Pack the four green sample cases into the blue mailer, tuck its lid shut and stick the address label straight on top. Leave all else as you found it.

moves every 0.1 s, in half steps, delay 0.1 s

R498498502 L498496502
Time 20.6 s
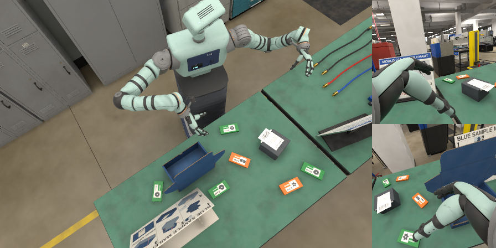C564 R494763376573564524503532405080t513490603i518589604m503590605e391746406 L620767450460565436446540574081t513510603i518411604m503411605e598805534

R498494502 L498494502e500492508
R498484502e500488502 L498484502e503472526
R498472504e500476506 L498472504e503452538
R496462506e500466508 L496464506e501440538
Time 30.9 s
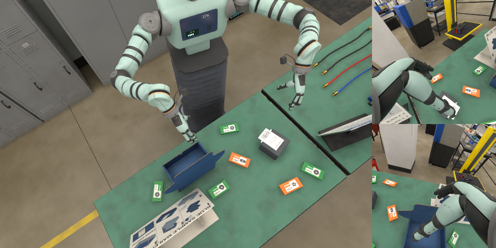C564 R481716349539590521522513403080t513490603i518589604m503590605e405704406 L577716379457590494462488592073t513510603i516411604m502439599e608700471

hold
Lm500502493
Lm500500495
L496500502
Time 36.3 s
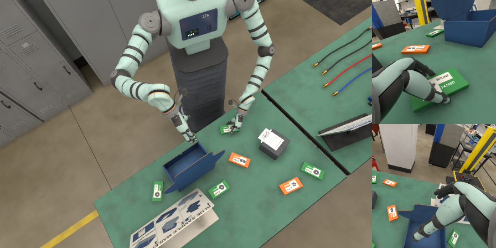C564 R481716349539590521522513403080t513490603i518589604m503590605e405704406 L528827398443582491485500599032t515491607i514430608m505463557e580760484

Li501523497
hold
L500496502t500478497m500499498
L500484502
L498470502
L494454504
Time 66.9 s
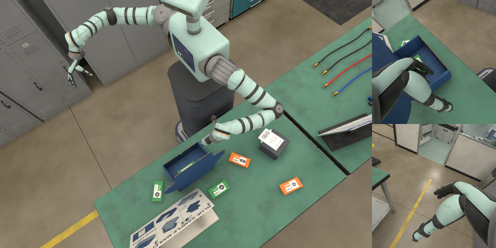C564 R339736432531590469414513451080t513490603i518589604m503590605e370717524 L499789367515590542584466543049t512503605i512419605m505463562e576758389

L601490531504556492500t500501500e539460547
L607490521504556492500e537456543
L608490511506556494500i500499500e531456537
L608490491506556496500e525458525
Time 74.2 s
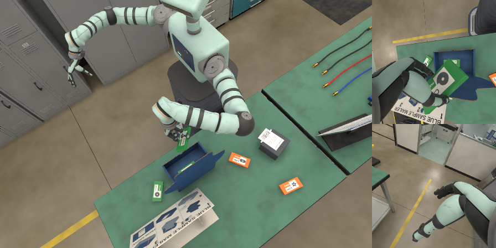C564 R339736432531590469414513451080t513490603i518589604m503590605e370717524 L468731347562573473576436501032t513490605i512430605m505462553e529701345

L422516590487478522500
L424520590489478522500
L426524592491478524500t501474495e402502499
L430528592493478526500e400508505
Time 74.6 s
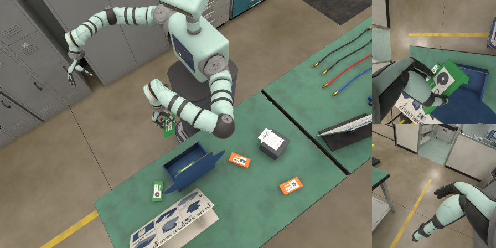C564 R339736432531590469414513451080t513490603i518589604m503590605e370717524 L452736366556579475583449521032t513490605i512430605m505462553e511700343

L432532592495480526500e400508511
L434536592497480526500e398508519
L434538592499480528500e399510527
L436542592501482528500e401518533
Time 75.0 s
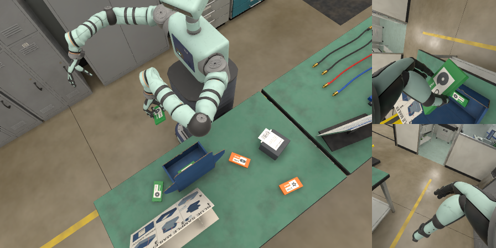C564 R339736432531590469414513451080t513490603i518589604m503590605e370717524 L435745388543589481586467539032t513491605i512430605m505462553e485701348

L436544590503484528500t501472494i504529494e405526537
L438546588507484530500t501471493i504530493e411534542
L440548588509484530500e419540546
L440552586511486530500t501470493i503531492e423552550
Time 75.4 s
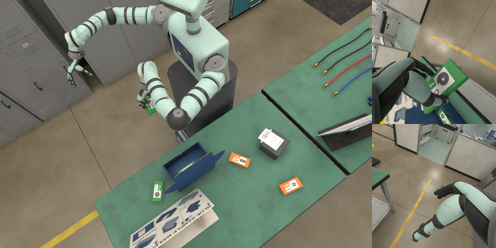C564 R339736432531590469414513451080t513490603i518589604m503590605e370717524 L421757407527596489585482550032t512491605i513430605m505462553e465706357

L442548582513488530500e435560548
L454538567511490526500
L469530549509494520500
L485514528506498514500t503471494i503529493
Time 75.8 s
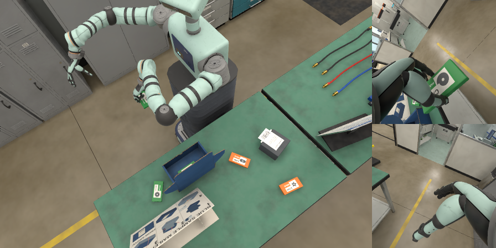C564 R339736432531590469414513451080t513490603i518589604m503590605e370717524 L411765420513599497582491556032t511491604i513430605m505462553e456714365

L496502512
hold
hold
Lt503472494i503528494
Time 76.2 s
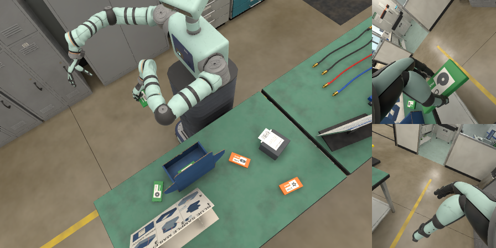C564 R339736432531590469414513451080t513490603i518589604m503590605e370717524 L410767422508600499582493557032t512491605i513430605m505462553e454717367

hold
hold
L504496500
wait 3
Rm500499500
Ri498500500m500487500
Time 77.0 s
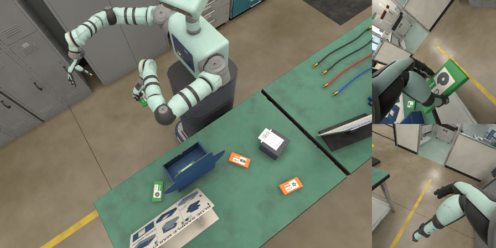C564 R339736432531590469414513451080t513490603i518589604m503590605e370717524 L410767422508600499582494556032t512491605i513430605m505462553e454717367

Ri497500500m500460488
Ri496500500m501453471
Ri497500500m502464460
Ri498500500m502484469
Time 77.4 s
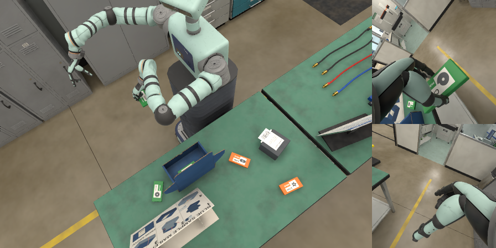C564 R339736432531590469414513451065t513490603i514589604m504546587e370717524 L410767422508600499582494556032t512491605i513430605m505462553e454717367

Rm501495484
hold
hold
Rm500500499 B500499503
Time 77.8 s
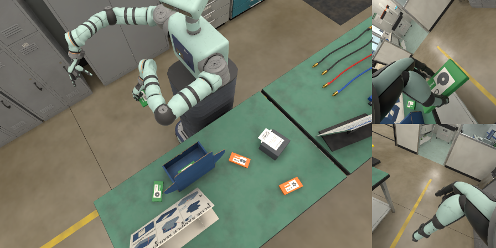C564 R339736432531590469414513451060t513490603i513589604m505536563e370717524 L410767422508600499582494556032t512491605i513430605m505462553e454717367

B502496515
B504491531
B505487546
B506484558
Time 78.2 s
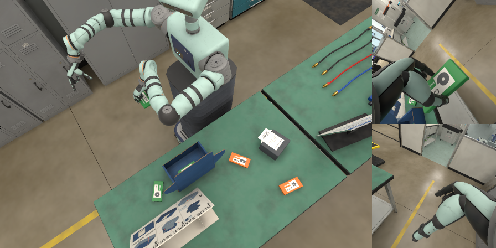C564 R340735424533590471417512445061t513489603i513589604m505537563e366717520 L411767419508600500579494562032t512491605i513430605m505462553e457717366

B507482565
B508481567
B508481565
B507483559
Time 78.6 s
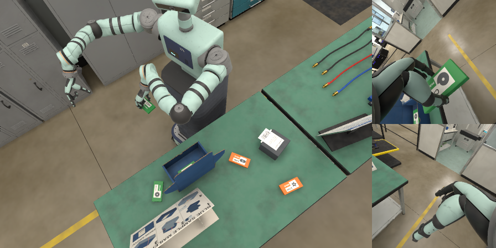C564 R344736399539590479431513429061t513489603i513589604m505537563e348717495 L415767409508600502563494577032t512491605i513430605m505462553e474717368

Lt504472494i502529493 B505486549
B504490535
B502495518
B501498507
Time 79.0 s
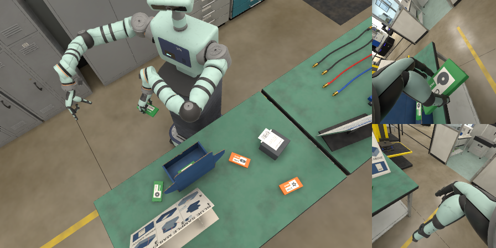C564 R349736386541590483439513422061t513489603i513589604m505537563e343717484 L418767404508600503554493584032t514491605i512431605m505462553e481717370

B503497508
B506495516
Lt500472494i504528494 B509492525
B512489533
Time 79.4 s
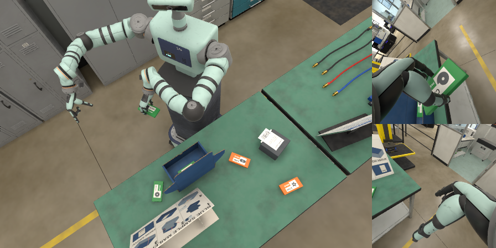C564 R351735382541590484442512419061t513489603i513589604m505537563e341717479 L420766402507600503551494586032t515491605i512431605m505462553e482717370

B515486540
B517484548
B519482555
B522480561
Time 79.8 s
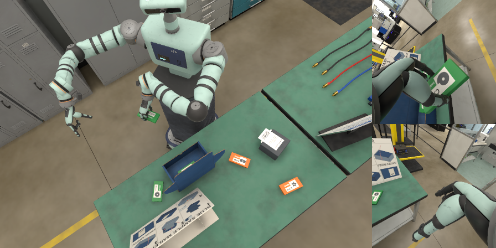C564 R355736364543590490454513412061t513489603i513589604m505537562e333717461 L420767393507600504539493592032t513491605i513431605m505462553e487717370

B524478566
B526477571
B528475575
B529475578
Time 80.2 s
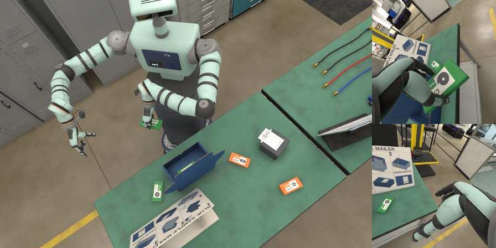C564 R367735338544590499473513405061t513489603i513589604m505537562e326717430 L425767381506600505520494598032t513491605i513431605m505462553e495717371

B529474580
B530474581
B530474581
B530474581
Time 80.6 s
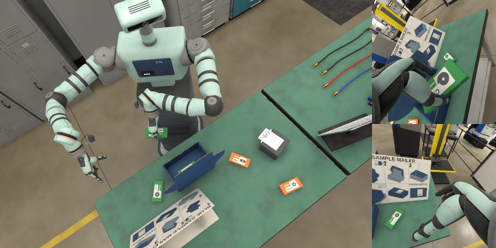C564 R388736312543590510497513401061t513489603i513589604m505537562e325717391 L434767367505600507495494600032t513491605i513431605m505462553e504717375

B530474580
B529475577
B527476574
R502496504 B525477570
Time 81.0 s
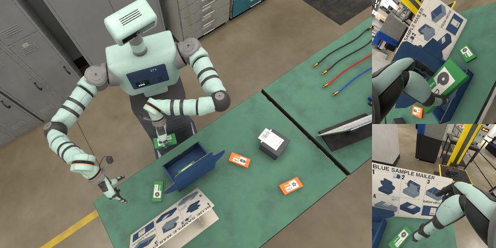C564 R417736289539590521523513404061t513489603i513589604m505537562e338717345 L447767355503600508469493595032t513491605i513431605m505462553e513717383

B524479565
B522481560
B519482554
B517484547
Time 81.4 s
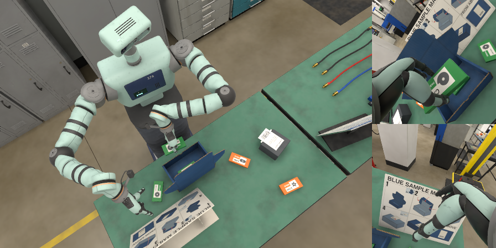C564 R438736280534590527539513409061t513489603i513589604m505537562e349717325 L456767350502600508453493588032t513491605i513431605m505462553e516717387

B514487539
B511489531
B508492524
B506495516
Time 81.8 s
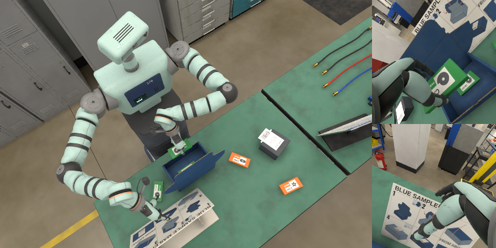C564 R454736276531590531550513414061t513489603i513589604m505537562e362717306 L464767347501600508443493582032t513491605i513431605m505462553e519717392

hold
hold
hold
hold
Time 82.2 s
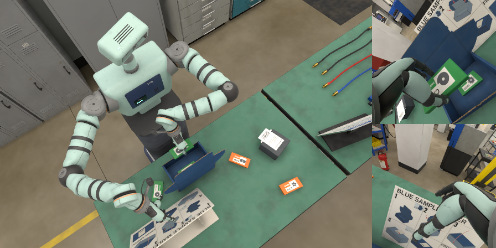C564 R456736276530590531551513415061t513489603i513589604m505537562e363717305 L465767347500600508442494581032t513491605i513431605m505462553e519717392

hold
hold
hold
hold
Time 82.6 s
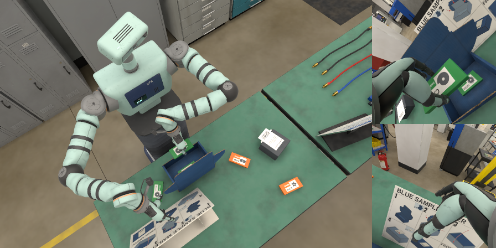C564 R456736275531590532551513415061t513489603i513589604m505537562e363717305 L464767347500600508442494581032t513491605i513431605m505462553e519717392

hold
L502518498
L506544492
L512566484500502500500
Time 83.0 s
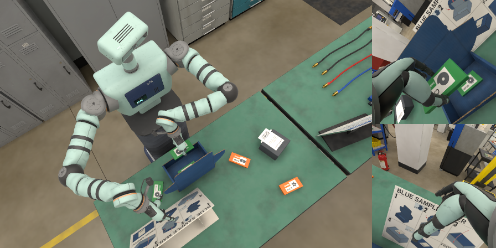C564 R456736276531590531551513415061t513489603i513589604m505537562e363717305 L465770346501600508442494581032t513491605i513431605m505462553e519718392

L515582478e498588514
L517590476
L515588478498502500500
L512570482
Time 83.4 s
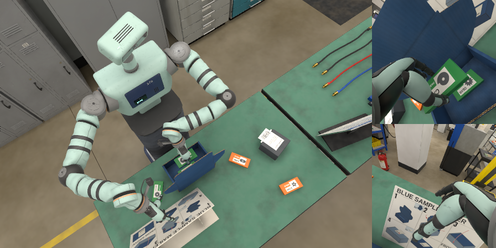C564 R456736275531590531551513415061t513489603i513589604m505537563e363717305 L468789340501600509443493582032t513491605i513430605m505462553e518735394

L508548488498502502500
L504524496
L502506502
hold
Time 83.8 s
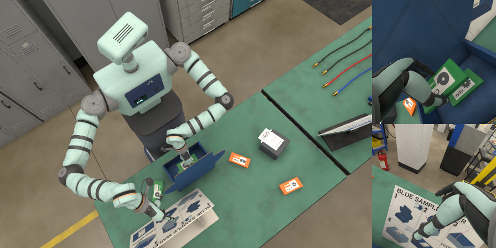C564 R456736276531590531551513415061t513489603i513589604m505537563e363717305 L469798338500600509444493582032t513491605i513431605m505462553e517743396

hold
hold
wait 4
L502514502500500498500t502471494i502529493
L504532500500498498500
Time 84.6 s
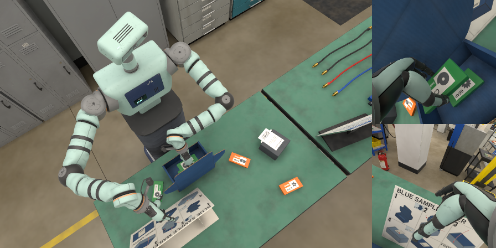C564 R456736275531590531551513415061t513489603i513589604m505537562e363717305 L469798338500600508444493582032t513491605i513431605m505462553e517744397

L504548500
L502558500
L500558502
L500552504
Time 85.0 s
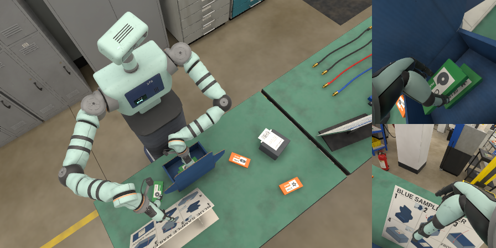C564 R456736275531590531551513415061t513489603i513589604m505537563e363717305 L470812337501600509443493582032t513491605i512431605m505462553e514751398

L500540504t502472494i504528494
L500530504t501479497i502521497
L500516502t500493500i500507500
Lt500501500i499500500
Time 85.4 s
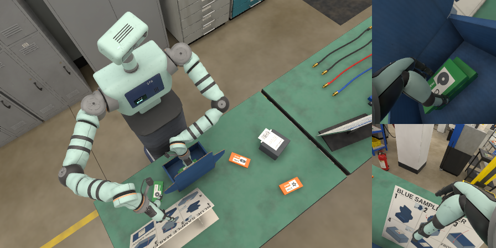C564 R456736276531590531551513415061t513489603i513589604m505537562e363717305 L470819337501600509443493582032t513491605i513430605m505462553e512755399

Lt500501500i500499500
Lt501501500i500498500
Lt501502500i500498500
Lt500506500i500495500m500500501
Lt500508500i500492500m500501504
R500498504 L500496504t500506500i501495500m500500505
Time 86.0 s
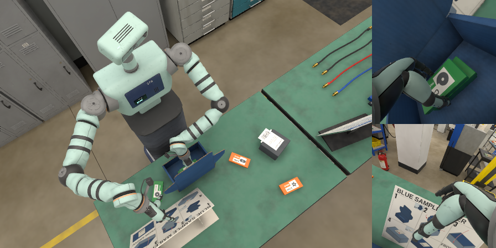C564 R456736275531590532551513415061t513489603i513589604m505537562e363717305 L470819337501600509443493582038t513495605i512426605m505462553e512755399

R490512510500494498500 L500480504t500502500m500500505
R477530521500488496500t500501500i500499500 L500460504m500500506
R461552527500482494500t500504501i500496501m500500499 L496438506e514470492
R451568531502476492500t500501500i500499500m499500500 L490422514t500502500i500497500e516460488
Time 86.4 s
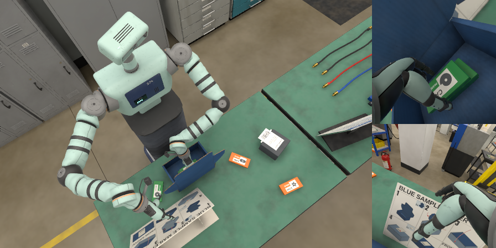C564 R453739277530589533555512417060t513490603i513589604m505537562e359719306 L470816337501600508443493582046t513501605i513422605m505463559e513754399

R443576534502472492500m499500500 L477420533t500503500i500496500
R441578534502472492500t500501501i500499501m500500501 L463428551t500502500i500498500
R441578534502470494500t500501500i500499500m501500500 L463442553t500504500i500497500
R441578534504470494500t500502501i500498501 L471460545
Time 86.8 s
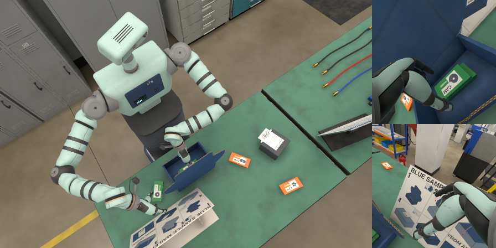C564 R440758285528587540572508431058t513491604i513587605m505537563e341732312 L464798345501600508443494582050t513503605i513418605m505463562e516745397

R443578534504470494500 L483478526
R447580533504468496500
R451582535504468496500t500501500i500496501
R457582537504466496500i500499500
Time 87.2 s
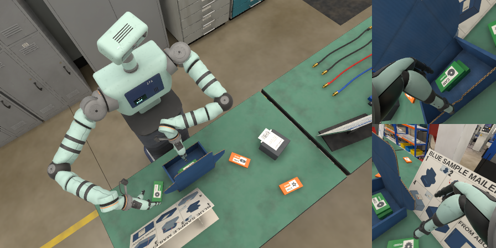C564 R429774292523585547585506448055t513493604i513585605m506537562e334739317 L461794349501600508443494582054t513506605i513416605m505463562e516743395

R467584543502464496500t500503501i500497501 L500496504
R479586547504464496500t500501500i500501499
R495586550504464496500
R511582554502466494500
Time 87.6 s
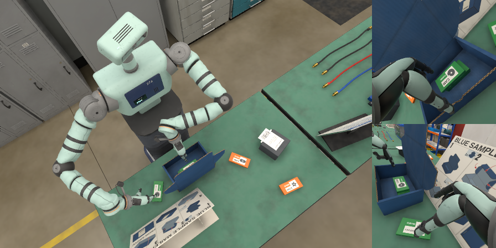C564 R421793301513583554596503471052t513495605i513583606m506537562e332750323 L461794349501600508443493582054t513506605i513416605m505463562e516743395

R521566547502472496500
R523546535502480498500
R515524522500490500500
hold
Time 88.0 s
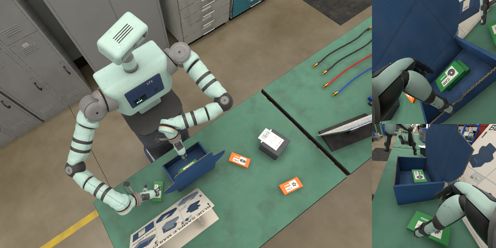C564 R424808310504582557600500493051t513494604i513580606m506537562e340761325 L461794349501600509443493582054t513506605i513416605m505463562e516743395

hold
R500496502500500500500
hold
R502498502
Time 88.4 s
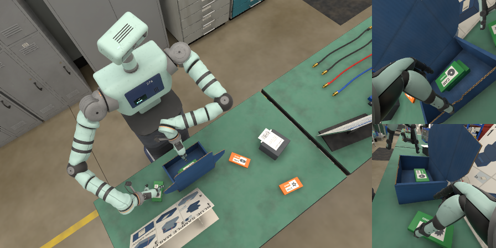C564 R425809311503582557600500494051t513494604i513580606m506537562e341762325 L461794349501600509443493582054t513506605i513416605m505463562e516743395

R500512498
R498530492500496500500
R498546488
R498558486498496500500
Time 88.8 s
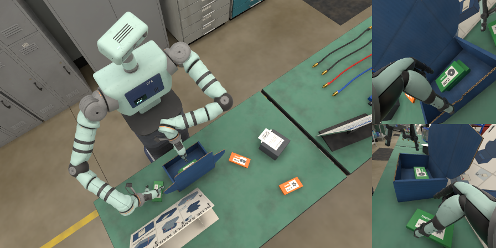C564 R425813310503582558600500495051t513494604i513580606m506537562e343763325 L461794349501600509443493582054t513506605i513416605m505463562e516743395

R498556490498496500500
R500546496t500502500
R500528502t500508500i500498499
R500510504t500513500i500493499
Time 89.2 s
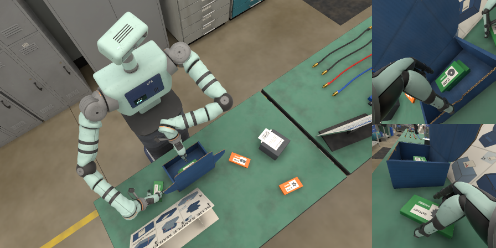C564 R424825307502582558600500498051t513495604i513580606m506537562e349769326 L461794349501600509443493582054t513506605i513416605m505463562e516743395

Rt500512500
Rt499511500
R500498502t499504500i499495499
Rt499503500i499497500
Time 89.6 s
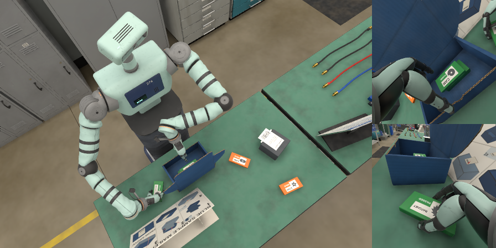C564 R424827307501582557600500498035t514507605i513573606m506537562e350769327 L461794349501600509443493582054t513506605i513416605m505463562e516743395

Ri500497500
Rt500515498i501485499m500500498
Rt501527495i502474496m500500497
Rt502531493i503470494
Rt501532492i503468492m500500497
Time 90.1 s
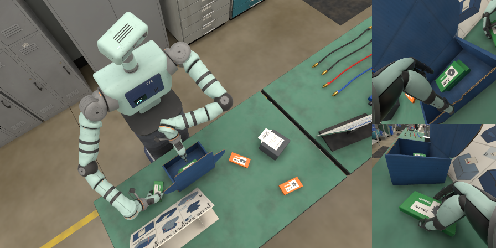C564 R424827307502582557600500498031t514510604i513571606m506537560e350769327 L461794349501600509443493582054t513506605i513416605m505463562e516743395

R500488502i503467492m500500497
R500476504
R500462504m500500497
R500452502
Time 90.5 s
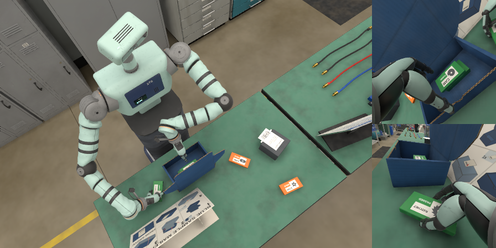C564 R424824307501582557600500497030t512510605i513570606m506537557e349768326 L461794349501600509443493582054t513506605i513416605m505463562e516743395

R500456502t504532492m500500498
R500466502m500500498
R500480502
R500490502
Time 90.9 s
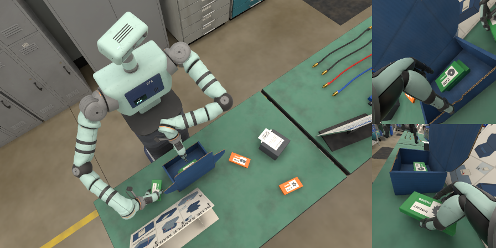C564 R424816307502582557600500497030t513510605i513570606m506537554e345765325 L461794349501600509443493582054t513506605i513416605m505463562e516743395

Ri502468492m500501499
hold
hold
hold
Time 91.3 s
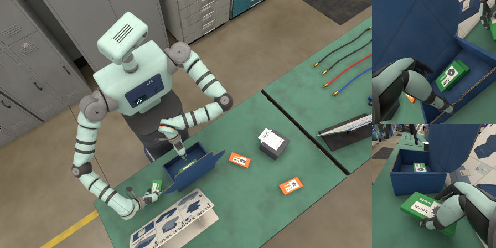C564 R424816307502582557600500497031t514510605i511570605m506538553e345764325 L461794349501600509443493582054t513506605i513416605m505463562e516743395

R502496504t502531492i505470493
R504496504
Rt501530493
hold
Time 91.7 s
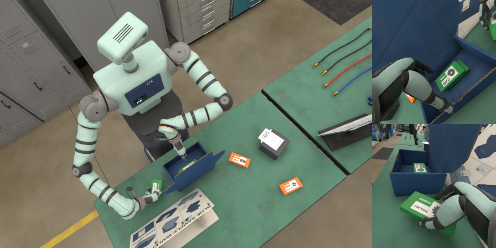C564 R425816307502582557600500497031t514510605i512570605m506538553e345764325 L461794349501600509443493582054t513506605i513416605m505463562e516743395

R500496504
hold
L504492506
Rt501529493i504471494 L514478514
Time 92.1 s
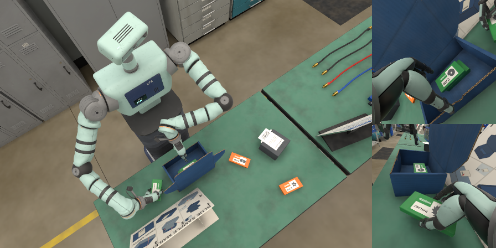C564 R425816307502582557600500497031t513510605i512570605m506538553e345764325 L461794349501600509443493582054t513506605i513416605m505463562e516743395

L527460523
L539444531
Rt502531492i502469492 L547434537
L549430539
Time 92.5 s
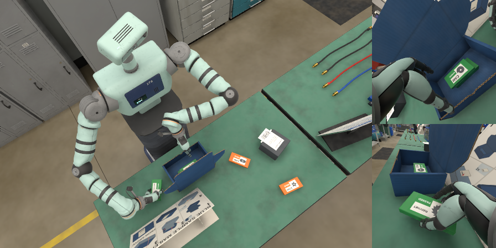C564 R425816307502582557600500497031t512510605i515570606m506538553e345764325 L469783355501600508443494582054t513506605i513416605m505463562e525734400

L545436535
L535450527
L523464519502498500500
Rt504530492i502470493 L510482512
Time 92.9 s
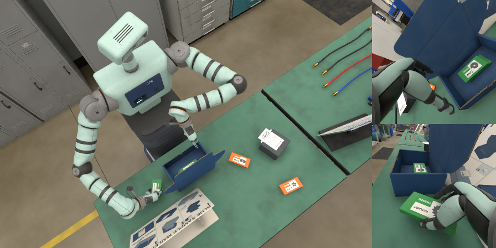C564 R425816307502582557600500497031t512510605i514570606m506538553e345764325 L477773360500600508443494582054t513506605i513416605m505463562e531726406

L502494504
hold
hold
R500494502 L500494504
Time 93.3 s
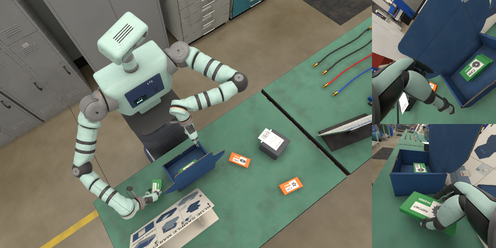C564 R425816307502582557600500497031t513510604i514570606m506538553e345764325 L478772361500600509443493582054t513506605i513416605m505463562e532723408

R500482502e504490502 L500482504e500450500
R500464502e506474504 L500466504e496406498
R500452504t504529493i502471493e506460504 L498452504e492390500
R500446504e504454502 L498446504e490394500
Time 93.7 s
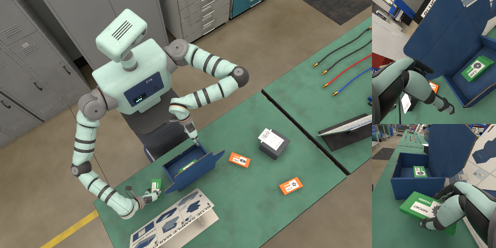C564 R425809307502582557600500498031t513510604i513570605m506538553e345759325 L478765361501600509443493582054t513506605i513416605m505463562e531706407

R498448502e504456500 L500448502e490408502
R500456502e504460502 L502456502e492428502
R502462502e506464502 L502462502e492436500
R500464502e506464502 L502464502e492436498
